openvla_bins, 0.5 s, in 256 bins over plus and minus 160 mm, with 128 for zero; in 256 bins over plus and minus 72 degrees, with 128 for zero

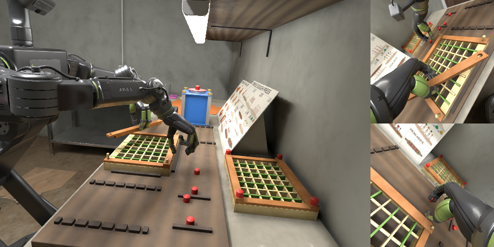R -14 89 760, -7 96 28, 99 3 16, 31, tips 15 24 124, 24 70 126, 6 69 125, -10 40 64, -21 39 59. L -185 10 916, -8 96 28, -84 -21 50, 17, tips 15 -29 124, 24 -61 126, 6 -62 125, -10 -42 56, -22 -42 51. Base. Camera 1232, 7 -96 -28

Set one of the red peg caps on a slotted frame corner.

154 175 50 130 105 121 81 128 128 128 128 128 128 128 128 128 128 128 129 128 128 128 92 146 87 130 87 116 7 128 128 128 128 128 128 128 128 128 128 127 127 128 128 128 128 128 128
